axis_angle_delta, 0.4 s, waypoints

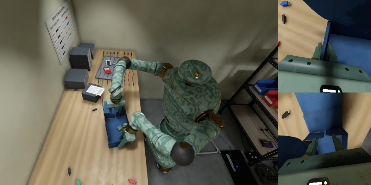R 546 -112 927, 4 0 -100, -99 11 -4, 49. L 584 91 883, 57 12 -81, -12 -97 -22, 21. Base. Camera 696 425 1714, -34 -60 -73, -91 40 10

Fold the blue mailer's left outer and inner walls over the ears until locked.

right position: 0.1 0.0 -1.4; rotation: -0.84 0.28 0.46 0.2; gripper: 5.0
left position: 0.9 0.0 0.1; rotation: 0.58 -0.75 -0.31 1.6; gripper: 3.5
base: 0.0 0.0 0.0
